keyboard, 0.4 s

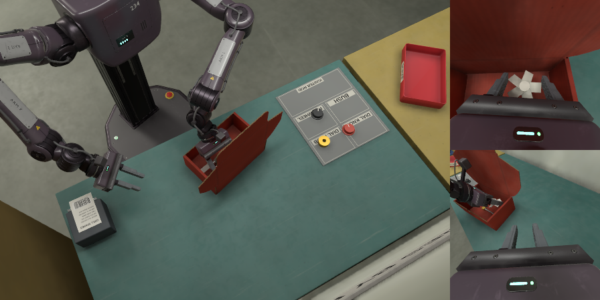R -283 1113 403, 81 57 -15, -18 0 -98, 32. L -17 1236 507, 40 76 -52, -80 0 -61, 71. Base. Camera 2078, -1 91 42, 100 2 0

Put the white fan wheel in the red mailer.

L> d3 f32 s4 x4
